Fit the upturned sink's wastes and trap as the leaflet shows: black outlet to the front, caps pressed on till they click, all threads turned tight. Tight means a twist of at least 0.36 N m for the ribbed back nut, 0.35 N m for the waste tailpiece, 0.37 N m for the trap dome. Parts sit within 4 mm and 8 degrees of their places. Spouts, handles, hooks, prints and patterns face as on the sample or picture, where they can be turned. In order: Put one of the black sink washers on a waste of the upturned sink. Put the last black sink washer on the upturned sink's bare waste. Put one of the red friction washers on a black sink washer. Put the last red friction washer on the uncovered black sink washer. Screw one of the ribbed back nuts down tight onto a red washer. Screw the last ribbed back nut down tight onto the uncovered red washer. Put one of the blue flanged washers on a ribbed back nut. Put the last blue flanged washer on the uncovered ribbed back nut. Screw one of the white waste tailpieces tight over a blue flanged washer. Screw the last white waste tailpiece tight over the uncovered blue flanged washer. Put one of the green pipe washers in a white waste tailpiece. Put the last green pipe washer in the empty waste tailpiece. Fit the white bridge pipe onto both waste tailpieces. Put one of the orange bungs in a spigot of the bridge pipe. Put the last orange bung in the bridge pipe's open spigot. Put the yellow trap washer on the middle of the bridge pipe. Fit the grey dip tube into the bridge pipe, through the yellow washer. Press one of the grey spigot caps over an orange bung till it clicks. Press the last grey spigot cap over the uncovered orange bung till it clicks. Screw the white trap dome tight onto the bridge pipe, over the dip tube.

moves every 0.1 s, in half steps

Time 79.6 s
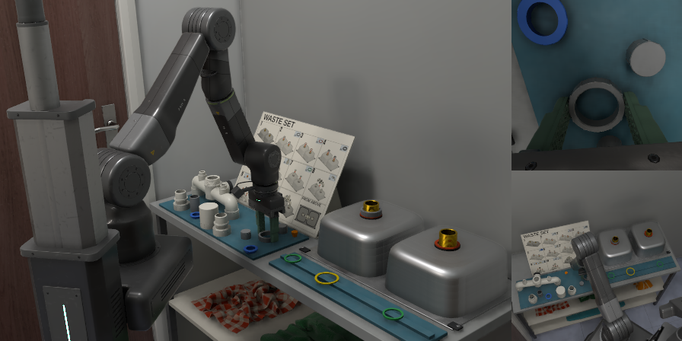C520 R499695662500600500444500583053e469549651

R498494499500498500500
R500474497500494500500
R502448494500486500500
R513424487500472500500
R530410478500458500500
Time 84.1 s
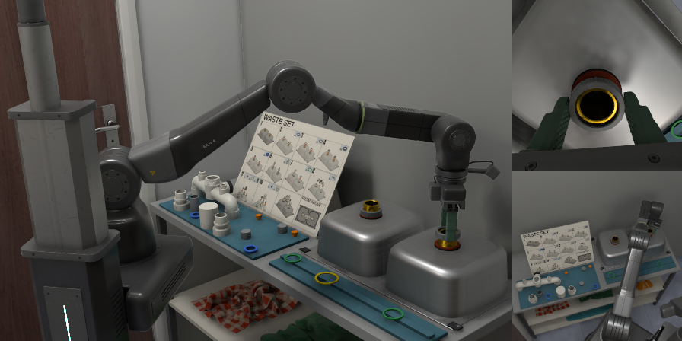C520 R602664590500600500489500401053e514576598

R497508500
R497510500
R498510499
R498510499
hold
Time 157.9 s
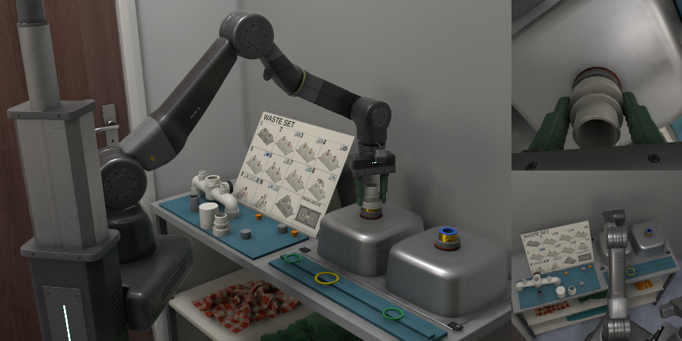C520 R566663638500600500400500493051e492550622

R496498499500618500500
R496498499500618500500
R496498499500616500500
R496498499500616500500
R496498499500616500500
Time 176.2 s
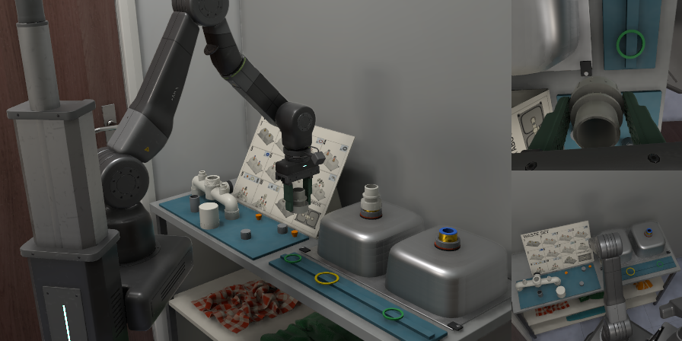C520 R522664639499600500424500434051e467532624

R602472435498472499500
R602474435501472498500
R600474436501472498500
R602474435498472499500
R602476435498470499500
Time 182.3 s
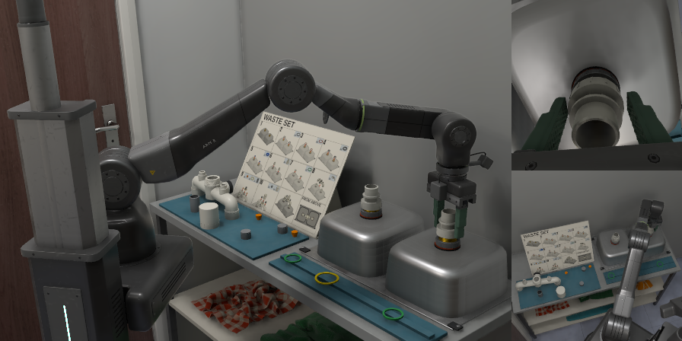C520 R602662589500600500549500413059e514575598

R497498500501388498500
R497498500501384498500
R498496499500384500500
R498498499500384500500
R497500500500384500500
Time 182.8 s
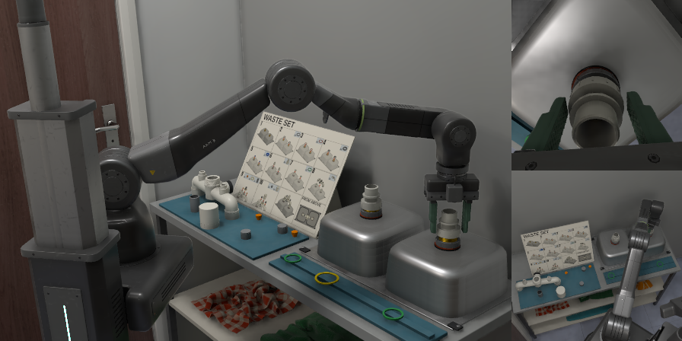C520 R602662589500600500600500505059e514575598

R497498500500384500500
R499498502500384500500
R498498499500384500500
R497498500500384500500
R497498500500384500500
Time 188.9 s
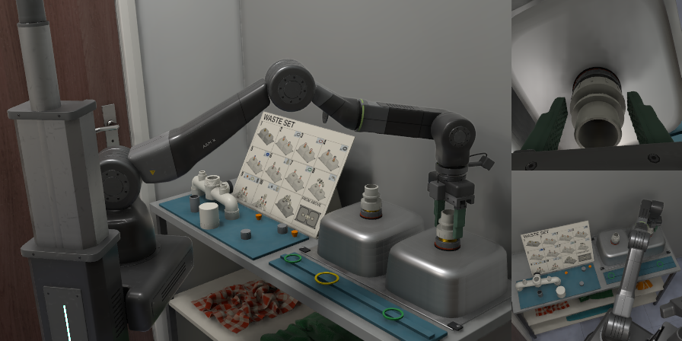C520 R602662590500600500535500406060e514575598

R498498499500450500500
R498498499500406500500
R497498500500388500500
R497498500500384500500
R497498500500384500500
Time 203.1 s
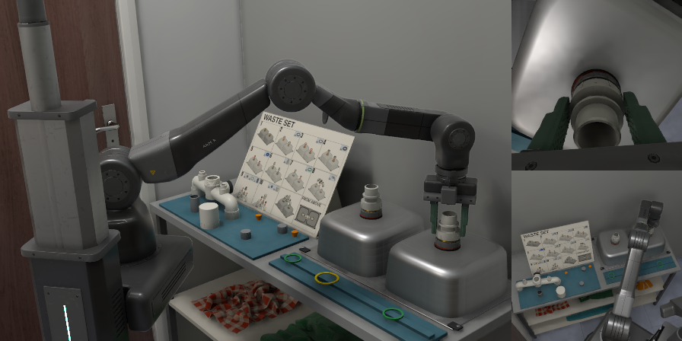C520 R602664590500600500593500463052e514575598

hold
hold
R496498499500508500512
hold
hold
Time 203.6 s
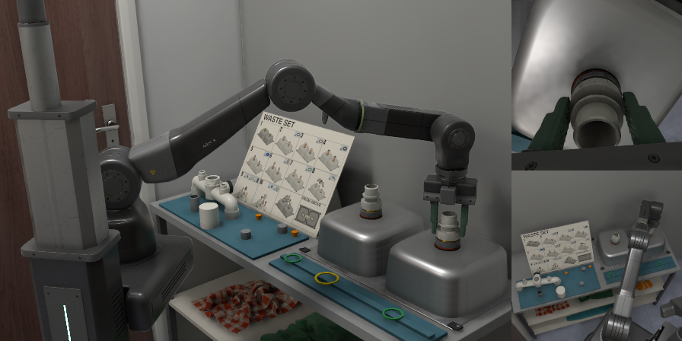C520 R602664590500600500592500461051e514575598

hold
hold
hold
R500488500
R500468500
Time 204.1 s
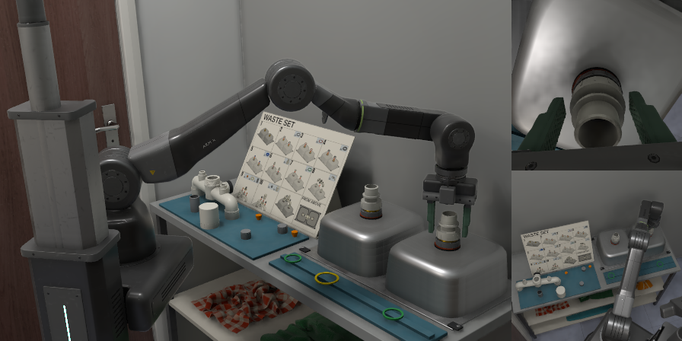C520 R602663590500600500591500459063e514575598

R497452500
R497444500
R494444495500496500500
R484448488500488500500
R463464469500478500494
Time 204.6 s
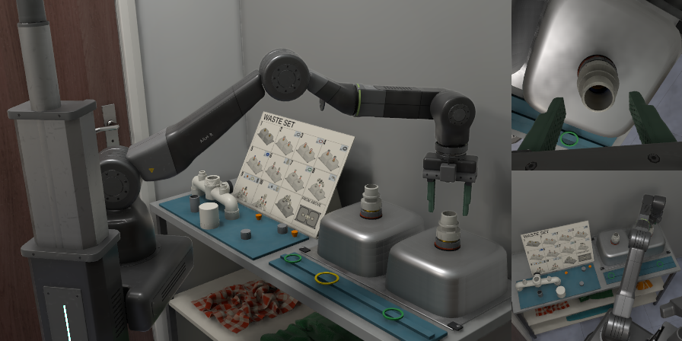C520 R601649588500600500593500463063e510568597

R437484444500468500500
R420508427500458500500
R413524420500452500500
R413538422499450502500
R418554426499448502500
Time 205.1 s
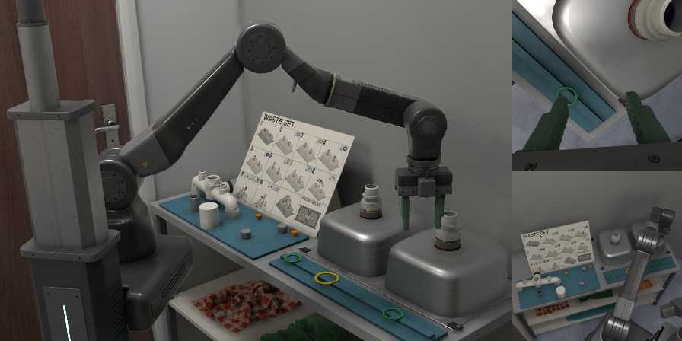C520 R580652569500600500600500502057e499551587

R428572436500446500500
R441588446500448500500
R455600460499450502500
R471606475499454502500
R483594486500462500500
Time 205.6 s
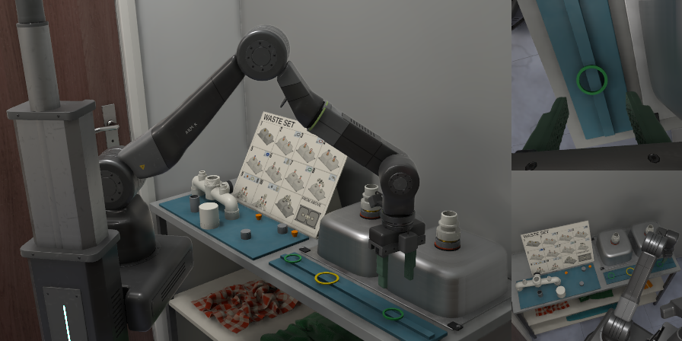C520 R566678556500600500587500549057e502555579

R491568495500474500500
R494538501500486500500
R499514502
hold
hold
hold
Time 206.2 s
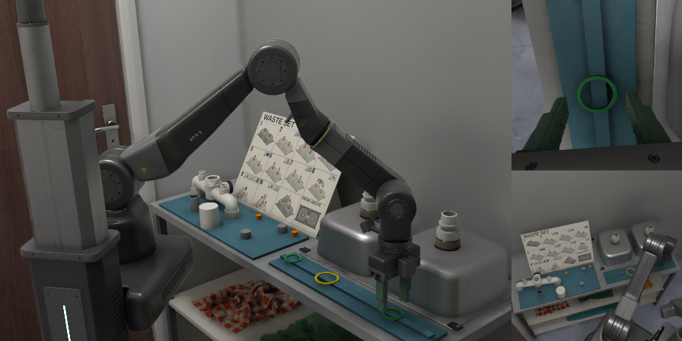C520 R565688555500600500580500560057e506561578

R499510502
R498520503
R499524502
R497520500
R497512500
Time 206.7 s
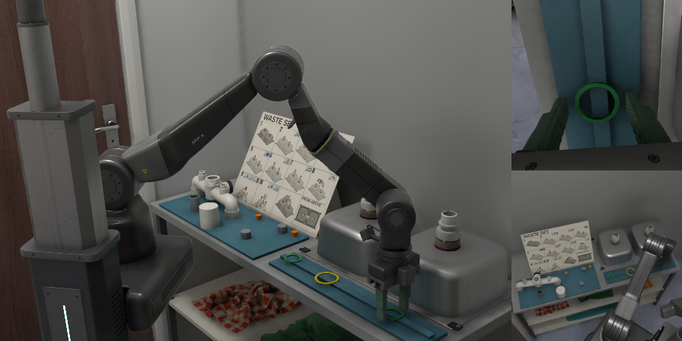C520 R565693555500600500580500560057e508564578

R499504502498500499478
hold
hold
hold
hold
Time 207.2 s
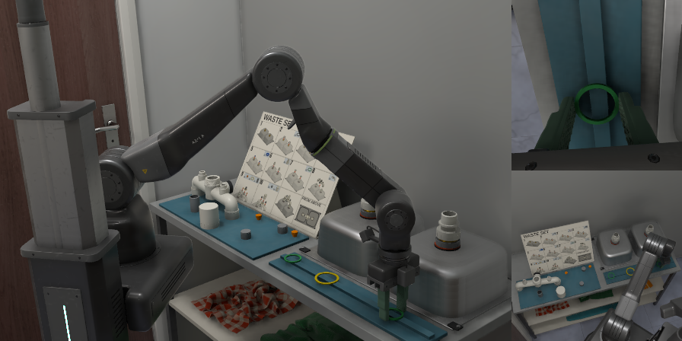C520 R565694555500600500580500560043e508564578

hold
R497494500
R499476502
R500454503
R505426506
R511404511
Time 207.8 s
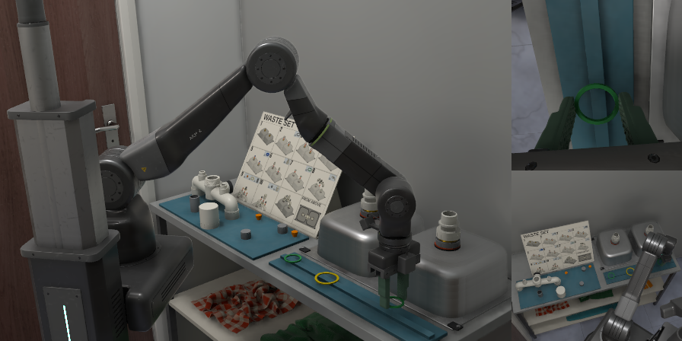C520 R565684556500600500580500560043e505558579

R523394523
R533398533
R547406544
R557416554
R565432563
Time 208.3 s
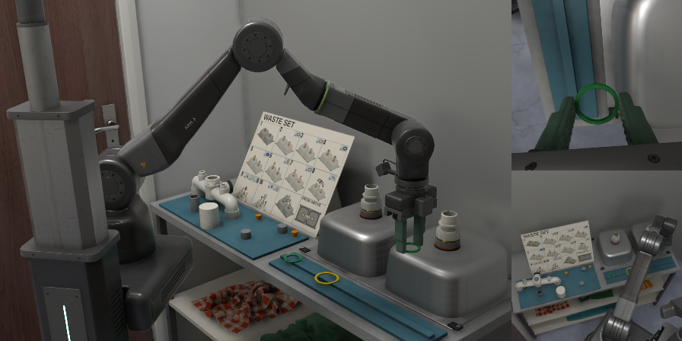C520 R576657566500600500580500560043e499551585

R573446569
R576456572
R576462572
R568480566
R555498556
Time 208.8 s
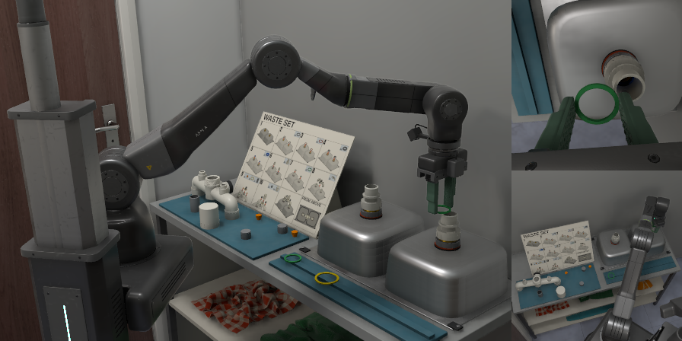C520 R597646585500600499580501560043e508563595

R534516534
R515526514
R502518501
hold
hold
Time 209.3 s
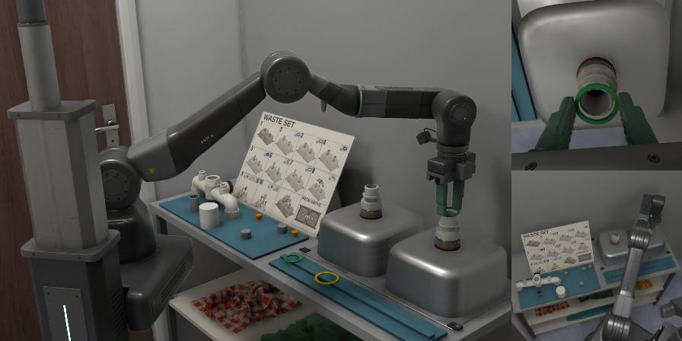C520 R602650590500600500580500560043e512570598

hold
hold
R497504500
R497508500
R497510500
R498510499
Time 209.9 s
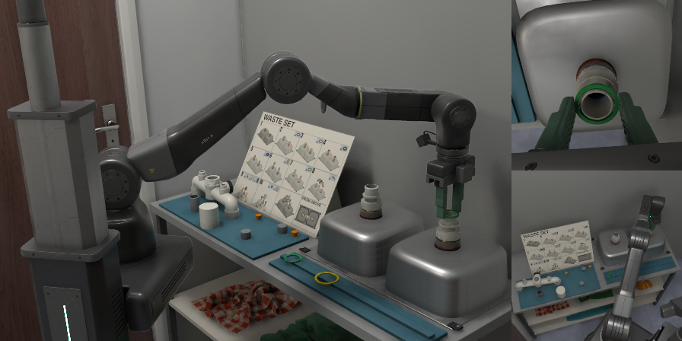C520 R602652590500600500580500560043e512571598

R498510499
R497510500
R497508500
R497508500
R497510500
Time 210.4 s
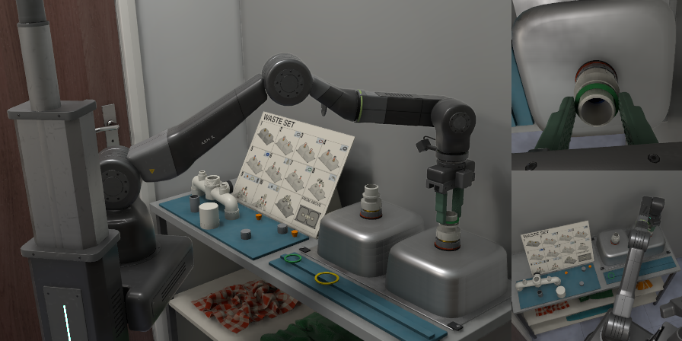C520 R602655590500600500580500560043e512572598

R497508500
hold
R498500499
R498498499
hold
R497498500500500500511
hold
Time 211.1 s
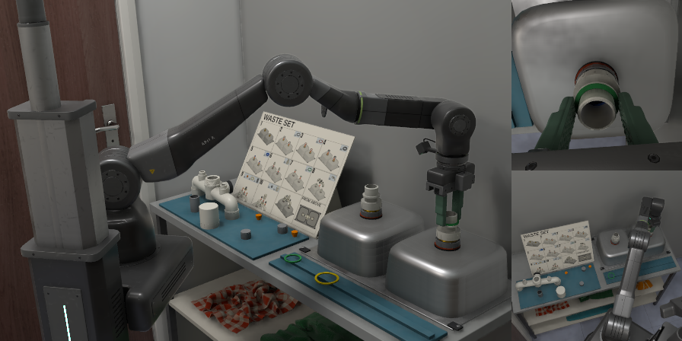C520 R602656590500600500580500560043e513572598

hold
hold
R498492499
R498472499
R493454502
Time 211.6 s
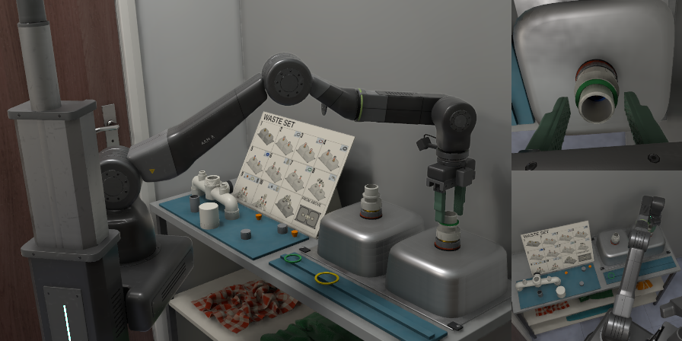C520 R602652590500600500580500560054e512571598

R474444510
R448450521500500500503
R416470533
R390496544
R382514547
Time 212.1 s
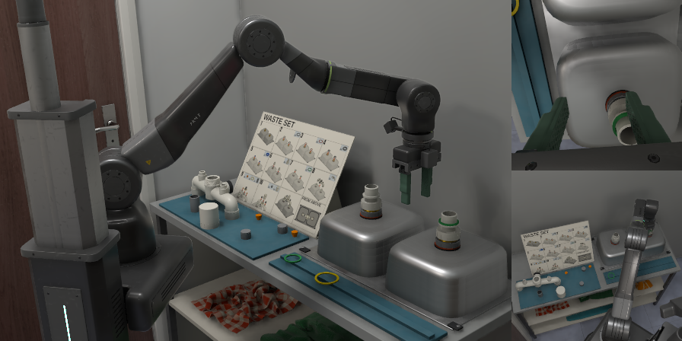C520 R582645598501600500580500560057e498551601

R380524546
R380532546
R382536547
R383540546
R384542544
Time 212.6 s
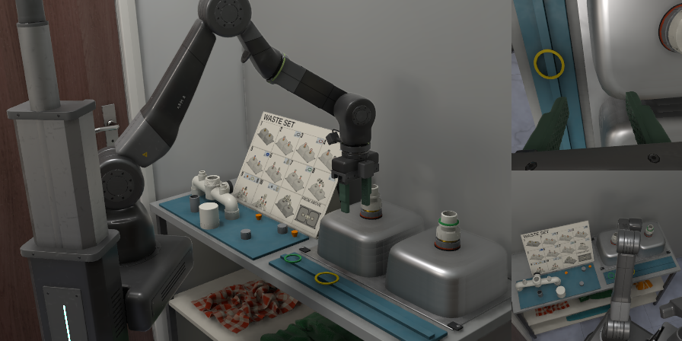C520 R549655611501600500580500560057e481536607

R387548544
R390556544
R394564542
R403574536
R420586531
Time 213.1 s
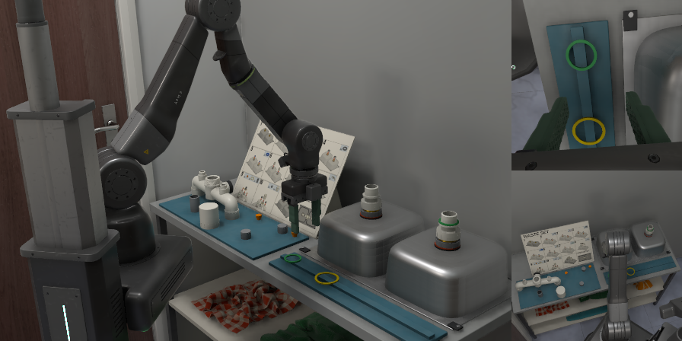C520 R521674622500600500580500560057e474534617

R440588524
R465572513
R485548503
R494522501
hold
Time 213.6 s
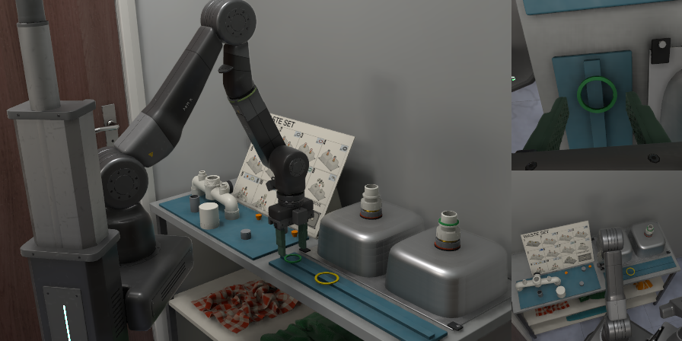C520 R514688625500600500580500560057e482543626

hold
hold
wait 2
R500498497
hold
R500500500
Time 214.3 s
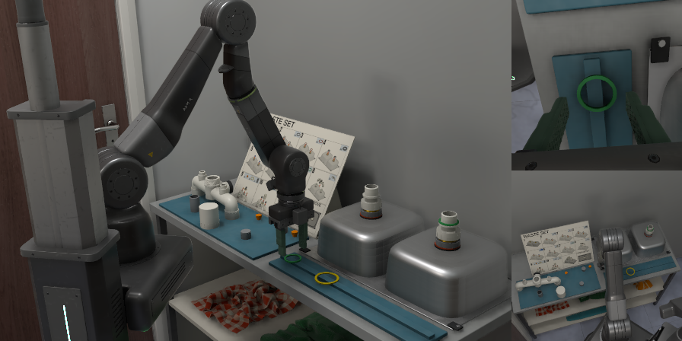C520 R515688625500600500580500560057e482542625

hold
hold
R497510500
R497520500
R498524499
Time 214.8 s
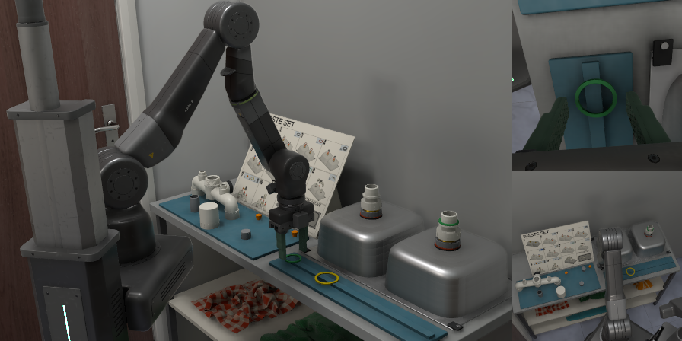C520 R515691625500600500580500560057e483544627

R498520499
R498512499
R497504500500500500478
hold
hold
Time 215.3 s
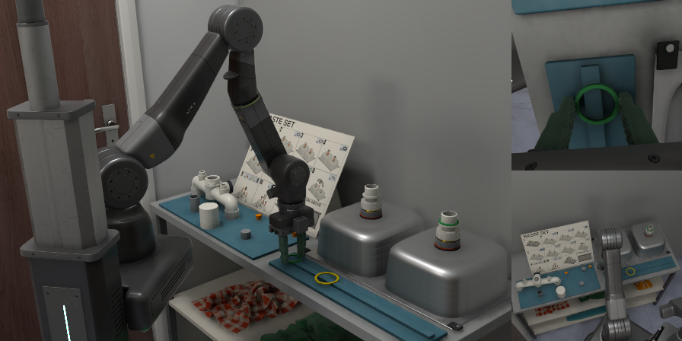C520 R515694625500600500580500560043e486547628

hold
R498496499
R498476499
R501452498
R507424501
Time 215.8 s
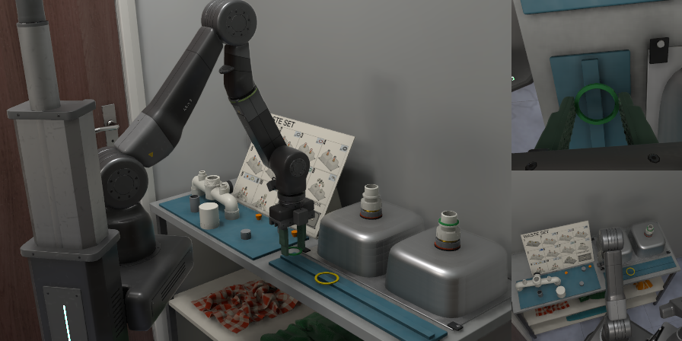C520 R515686625500600500580500560043e482543626

R518402504
R532394507
R547398511
R566408516
R581418520
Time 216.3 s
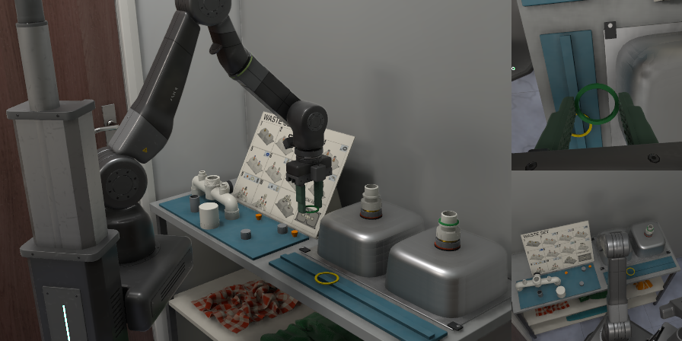C520 R529659628500600500580500560043e469530616

R591434523
R597446525
R602456526
R603464527
R594480523
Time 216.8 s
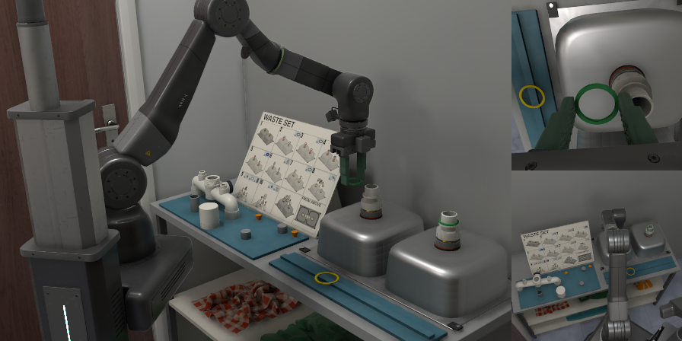C520 R557646636499600500580501560043e479537618

R579498519
R549514513
R519524505
R503518500
hold
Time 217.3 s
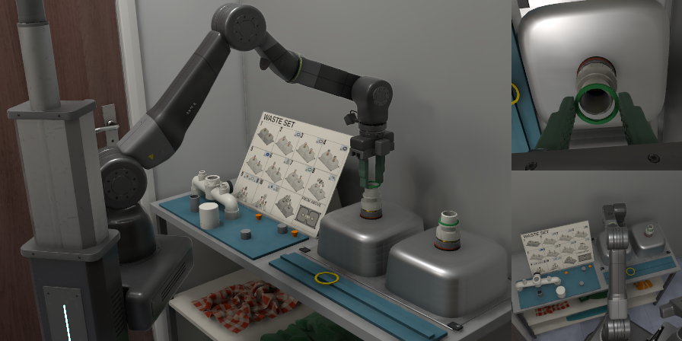C520 R566650638500600500580500560043e487545620

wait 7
R496498499
R496500499
R497504500
R497508500
R498510499
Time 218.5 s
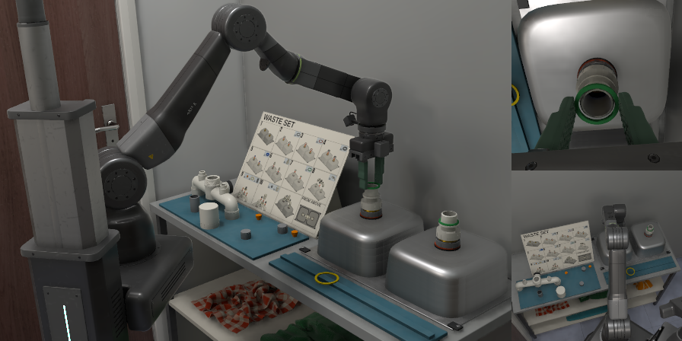C520 R566651638500600500580500560043e488546621

R498510499
R498510499
R498508499
R497508498
R496508499
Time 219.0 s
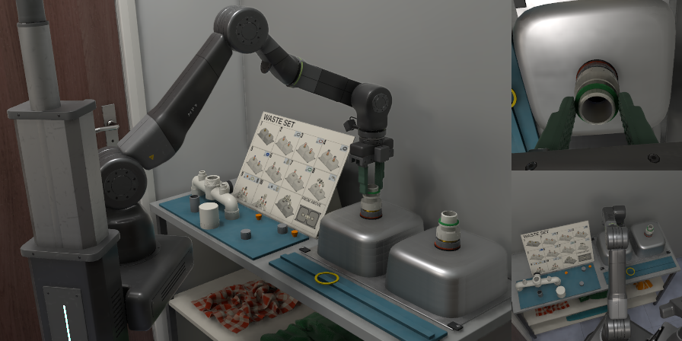C520 R566655638500600500580500560043e489547621

R497508500
R498506499
R498502499
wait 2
R498498499500500500512
hold
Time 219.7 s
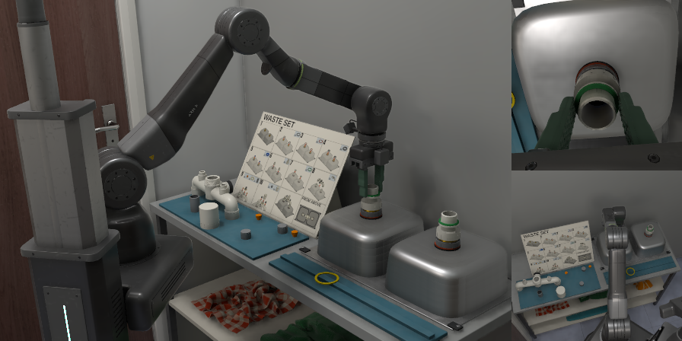C520 R566656638500600500580500560043e489548621

hold
hold
hold
hold
R497494500
R497474500
